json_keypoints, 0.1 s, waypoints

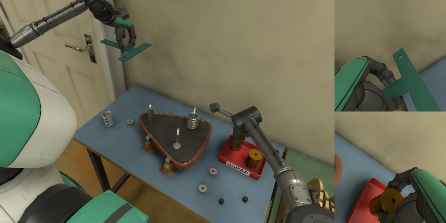R 606 -283 907, -2 -1 -100, 100 -7 -1, 36, tips 15 20 124, 23 71 125, 6 71 125, -10 43 56, -22 42 51. L 622 228 1117, 0 0 -100, -100 0 0, 24, tips 15 -28 124, 23 -67 125, 7 -67 125, -10 -43 56, -22 -42 51. Base. Camera 37 -315 1514, 63 37 -69, 53 -85 2
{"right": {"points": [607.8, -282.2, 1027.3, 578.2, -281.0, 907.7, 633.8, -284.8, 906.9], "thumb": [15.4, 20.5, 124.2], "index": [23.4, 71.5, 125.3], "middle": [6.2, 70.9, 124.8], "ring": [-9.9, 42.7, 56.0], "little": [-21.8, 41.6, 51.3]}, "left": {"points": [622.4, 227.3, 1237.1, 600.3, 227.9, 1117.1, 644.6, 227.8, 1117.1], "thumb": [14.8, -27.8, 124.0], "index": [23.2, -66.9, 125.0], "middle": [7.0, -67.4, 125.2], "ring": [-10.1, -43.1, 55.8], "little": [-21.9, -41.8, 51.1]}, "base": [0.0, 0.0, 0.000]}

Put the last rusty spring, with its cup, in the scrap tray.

{"right": {"points": [608.3, -282.6, 1017.9, 587.1, -282.2, 898.0, 628.2, -285.4, 897.8], "thumb": [18.0, 48.4, 116.1], "index": [21.5, 56.4, 121.2], "middle": [5.4, 58.4, 120.1], "ring": [-10.1, 43.0, 55.8], "little": [-21.4, 41.6, 51.3]}, "left": {"points": [621.3, 227.6, 1239.1, 606.2, 228.0, 1119.1, 637.0, 227.7, 1119.1], "thumb": [17.0, -52.9, 114.9], "index": [21.1, -52.9, 120.8], "middle": [5.8, -56.1, 121.1], "ring": [-10.2, -43.4, 55.5], "little": [-21.3, -41.0, 51.7]}, "base": [-0.1, -0.1, 0.000]}
